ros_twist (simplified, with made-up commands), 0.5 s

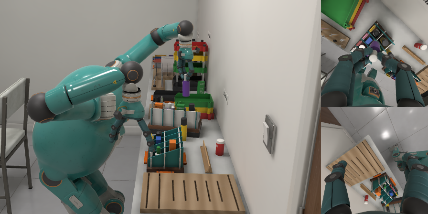R 226 -486 215, 0 0 -100, -87 49 0, 126, tips 0 -75 145, 12 74 146, -12 74 146. L 437 188 264, 6 7 -100, 54 -84 -2, 8, tips 0 13 145, 12 -12 146, -12 -11 147. Base. Camera 318 -1676 754, 0 94 -33, 100 1 2

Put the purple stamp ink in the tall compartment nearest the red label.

right_twist: {linear: {x: 0.000, y: 0.000, z: 0.000}, angular: {x: 0.00, y: 0.00, z: 0.00}}
right_gripper: {position: 0.126}
right_thumb: {thumb_x: 0.000, thumb_y: 0.000, thumb_z: 0.000}
right_index: {index_x: 0.000, index_y: 0.000, index_z: 0.000}
right_middle: {middle_x: 0.000, middle_y: 0.000, middle_z: 0.000}
left_twist: {linear: {x: -0.048, y: -0.236, z: 0.001}, angular: {x: 0.00, y: 0.01, z: 0.19}}
left_gripper: {position: 0.000}
left_thumb: {thumb_x: 0.000, thumb_y: 0.000, thumb_z: 0.000}
left_index: {index_x: 0.000, index_y: 0.000, index_z: 0.000}
left_middle: {middle_x: 0.000, middle_y: 0.000, middle_z: 0.000}
cmd_vel: {linear: {x: 0.000, y: 0.000}, angular: {z: 0.000}}
